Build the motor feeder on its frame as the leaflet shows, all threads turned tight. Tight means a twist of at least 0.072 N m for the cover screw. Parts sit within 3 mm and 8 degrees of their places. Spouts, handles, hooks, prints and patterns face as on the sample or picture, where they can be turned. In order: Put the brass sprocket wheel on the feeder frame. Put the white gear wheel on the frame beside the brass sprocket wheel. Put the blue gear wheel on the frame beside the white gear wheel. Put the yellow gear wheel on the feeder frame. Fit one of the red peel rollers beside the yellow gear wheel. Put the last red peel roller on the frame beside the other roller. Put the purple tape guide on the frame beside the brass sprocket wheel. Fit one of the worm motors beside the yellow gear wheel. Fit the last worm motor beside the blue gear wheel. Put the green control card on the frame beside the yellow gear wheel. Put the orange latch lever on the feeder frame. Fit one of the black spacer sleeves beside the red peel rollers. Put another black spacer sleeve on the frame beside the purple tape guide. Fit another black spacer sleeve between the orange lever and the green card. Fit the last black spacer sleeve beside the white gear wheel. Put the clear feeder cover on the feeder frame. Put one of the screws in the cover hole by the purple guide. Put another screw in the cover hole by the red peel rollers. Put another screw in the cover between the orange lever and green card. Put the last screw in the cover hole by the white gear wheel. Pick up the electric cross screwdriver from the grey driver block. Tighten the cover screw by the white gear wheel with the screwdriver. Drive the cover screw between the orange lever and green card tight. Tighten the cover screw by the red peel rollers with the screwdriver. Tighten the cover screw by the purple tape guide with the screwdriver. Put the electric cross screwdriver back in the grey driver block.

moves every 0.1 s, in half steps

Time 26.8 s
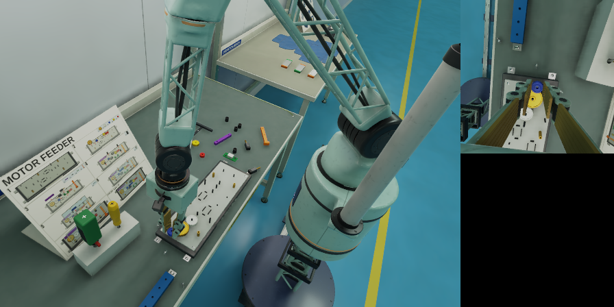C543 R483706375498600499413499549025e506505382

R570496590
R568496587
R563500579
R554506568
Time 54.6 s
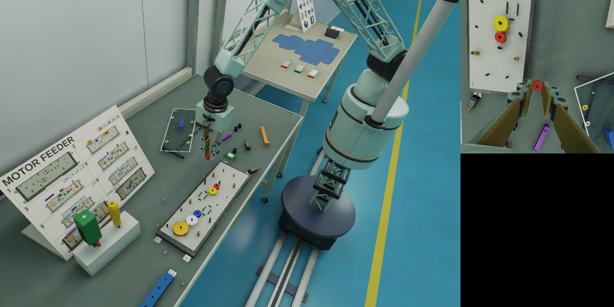C543 R510707465500600501413499550021e570523489

R544494404
R543496407
R540502416
R531506429
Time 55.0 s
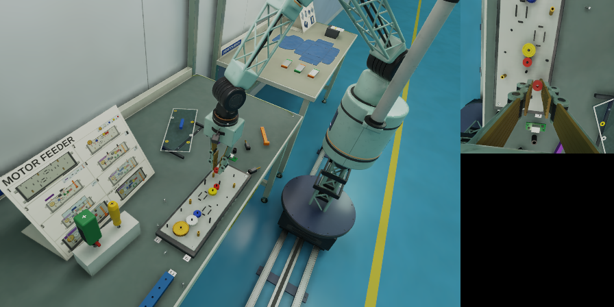C543 R519706446499600502413499550021e577523476

R521512454
R510514475
R504510491
hold
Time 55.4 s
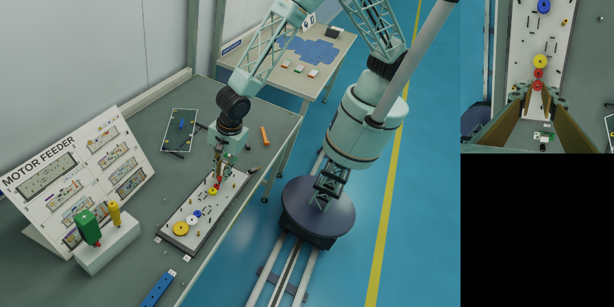C543 R522709440500600501413500550021e578525472

hold
hold
hold
R500506500
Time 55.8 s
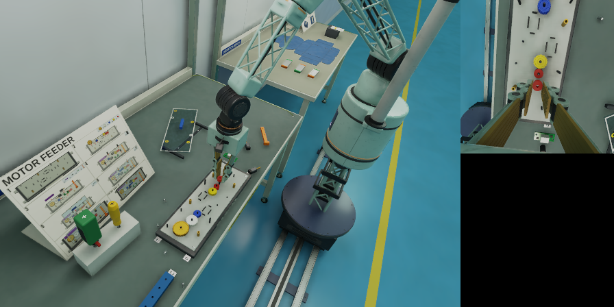C543 R522709440500600500413500550021e578525472

R500512500
R500516500
R500516500
R500520500498500501500
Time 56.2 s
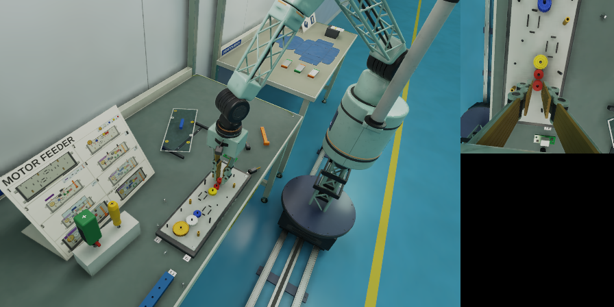C543 R522712440500600500413500550021e576527471

R500524500
R500520500
R500512500500500500510
R500502500500500500507
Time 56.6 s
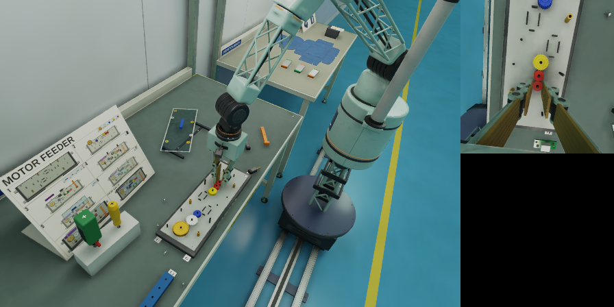C543 R522715440500600500413500550021e575529471

hold
hold
R500500500
hold
hold
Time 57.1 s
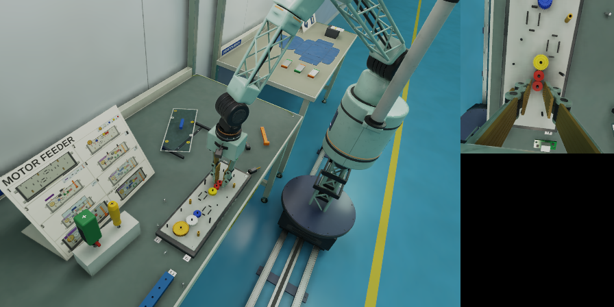C543 R522715440500600500413500550028e575530471

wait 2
R500482500
R500464507500500500497
R502454537500502500500
R506462570500506500500
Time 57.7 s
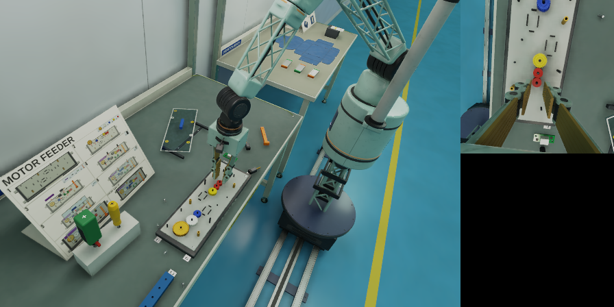C543 R522709442499600500413500550028e577525474

R507478599500510500500
R509494610502510499500
R507506613502510499500
R507508613501512497500
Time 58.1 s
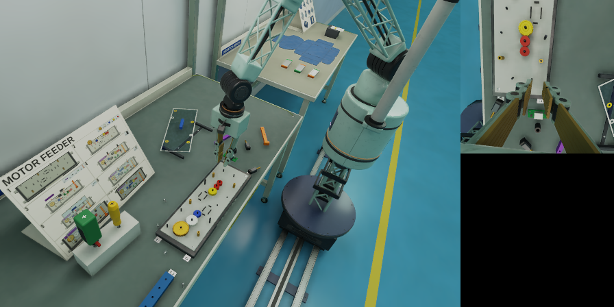C543 R524707463499600499417500556025e575518487

R508504615502512499500
R507504613503510498500
R509504612503510498500
R507506613503510498500
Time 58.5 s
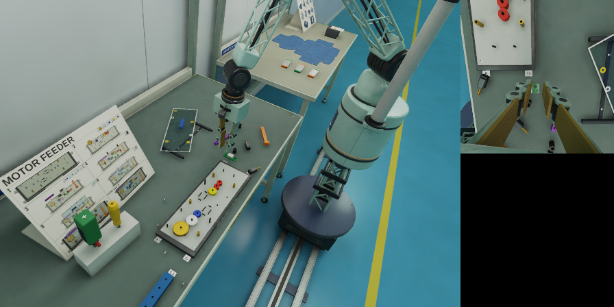C543 R525708484499600499421500561025e572515502

R508506615504510500500
R509508612504510500500
R507514602503510501500
R505522584502510499500
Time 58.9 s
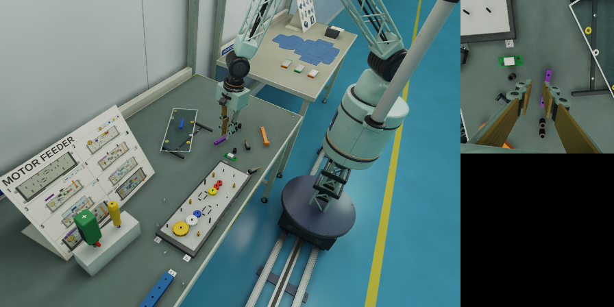C543 R527710509499600499426500568025e569514518

R504526552
R502526522
R499518503
R500508500
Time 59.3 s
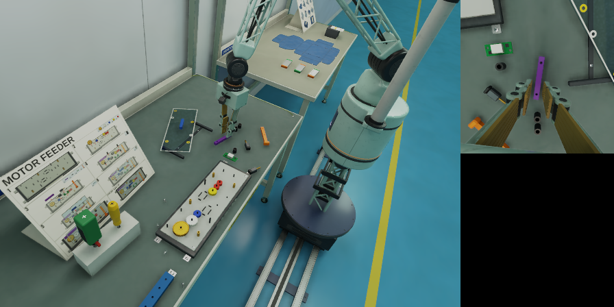C543 R528714516500600499428501570025e565518523

hold
R500500500
hold
hold
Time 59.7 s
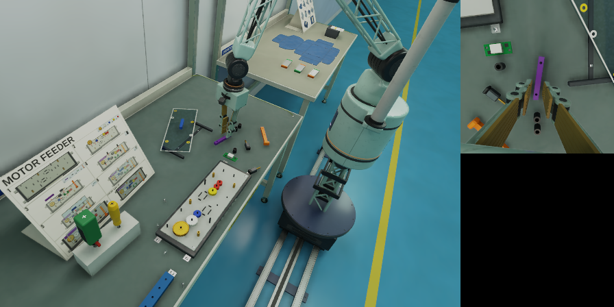C543 R528715516500600500428500569025e565518522

R497512499
R497522499
R497528499
R500522500
